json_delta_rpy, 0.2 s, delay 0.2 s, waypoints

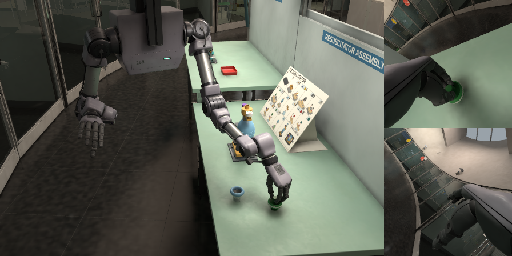R 450 -343 342, 69 -31 -65, 71 12 69, 96, tips 15 -12 123, 26 105 124, 5 106 125, -16 106 122, -40 102 103. L 631 283 55, 0 0 -100, -99 -17 0, 14, tips 15 -29 124, 21 -57 126, 5 -59 125, -11 -40 65, -27 -38 58. Base. Camera 1490 -433 916, -82 35 -45, 40 91 -2

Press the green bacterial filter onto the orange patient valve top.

{"right": {"rotation": {"roll": 0.0, "pitch": 0.3, "yaw": 0.0}, "thumb": {"thumb_x": 0.0, "thumb_y": 0.1, "thumb_z": 0.0}}, "left": {"position": {"x": -0.9, "y": -0.5, "z": 11.7}, "rotation": {"roll": 0.0, "pitch": -0.1, "yaw": 0.5}, "grip": 0.00, "thumb": {"thumb_x": 2.9, "thumb_y": -26.1, "thumb_z": -8.9}, "index": {"index_x": -1.0, "index_y": 16.0, "index_z": -5.8}, "middle": {"middle_x": 0.0, "middle_y": 11.0, "middle_z": -5.5}, "ring": {"ring_x": 0.0, "ring_y": 0.0, "ring_z": -4.3}, "little": {"little_x": 0.0, "little_y": 0.0, "little_z": -3.3}}, "base": {"forward": 0.2, "left": 0.1, "turn_left": 0.0}}
